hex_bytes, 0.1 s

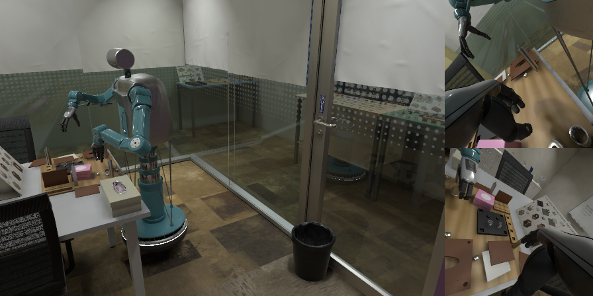R -1001 568 2022, 0 100 -1, -27 0 -96, 96, tips 15 -20 119, 21 113 120, 4 114 121. L -745 693 1773, -1 100 0, 71 0 -70, 32, tips 15 -24 124, 23 -70 125, 6 -70 125. Base. Camera 1517, -1 34 94, 100 2 0

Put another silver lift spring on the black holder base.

80080080080080080000080080080080080080080080080082D926810800800800AC6800800800800800800800800800800800800
